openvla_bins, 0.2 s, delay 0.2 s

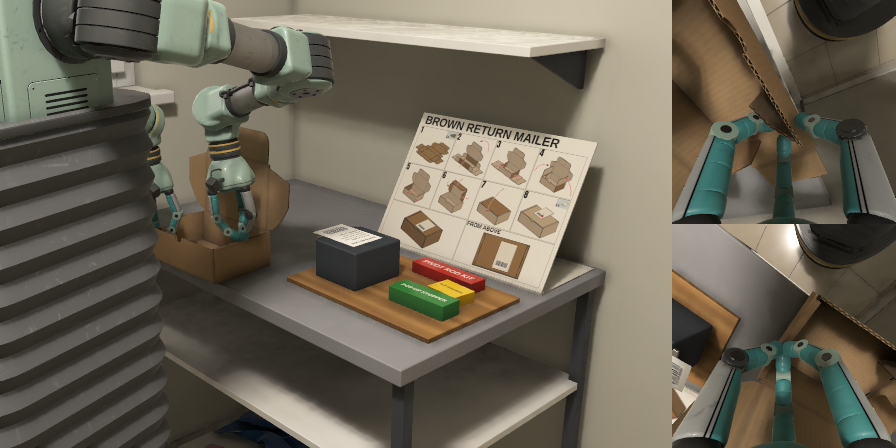R -185 18 1562, 15 96 23, -73 -5 68, 0, tips 0 -9 146, 6 2 145, -6 3 146. L -364 20 1659, 8 94 33, -67 29 -68, 21, tips 0 23 145, 14 -9 143, -14 -8 143. Base. Camera 592, 1 -95 -31

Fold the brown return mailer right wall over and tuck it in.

128 128 128 128 128 128 0 128 128 128 128 128 128 128 128 128 129 130 125 128 128 128 22 128 127 128 128 128 128 128 129 128 128 128 128
